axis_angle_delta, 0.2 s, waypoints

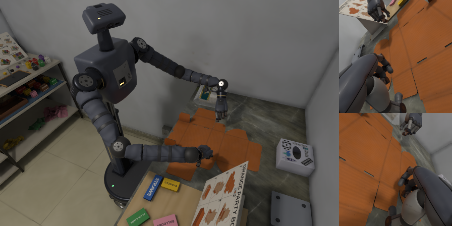R 638 -96 955, 14 12 -98, 12 98 13, 30, tips 16 16 107, 16 78 108, 6 43 74, -10 40 66, -21 39 60. L 624 241 954, 15 -10 -98, -18 97 -13, 30, tips 16 -16 107, 16 -77 107, 6 -44 74, -10 -40 66, -21 -39 60. Base. Camera 794 -743 1875, -35 66 -67, 89 45 -3

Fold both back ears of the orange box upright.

right position: 0.4 -0.3 -3.2; rotation: -0.69 -0.47 -0.54 0.9; gripper: 2.9; thumb: 0.0 -0.1 -0.1; middle: 0.0 0.0 0.0; ring: 0.0 0.0 0.0; little: 0.0 -0.1 0.0
left position: 0.5 0.3 -3.0; rotation: 0.68 -0.47 0.56 0.9; gripper: 3.0; thumb: 0.0 0.0 0.0; index: 0.0 0.0 0.0; middle: 0.0 0.0 0.0; ring: 0.0 0.0 0.0; little: 0.0 0.0 0.0
base: 0.0 0.0 0.0
